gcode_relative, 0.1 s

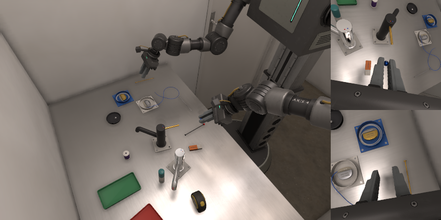R 648 -274 109, 50 -1 -87, 6 -100 5, 26. L 530 195 217, 55 -35 -76, -35 -92 17, 9. Base. Camera 859 646 928, -22 -59 -77, -93 36 0

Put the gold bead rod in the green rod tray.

T1 G91 G1 X3.5 Y-7.5 Z-2.7 A0.6 B0.5 C-0.8 S25.7
T2 G91 G1 X0.0 Y0.0 Z0.0 A0.0 B0.0 C0.0 S0.0
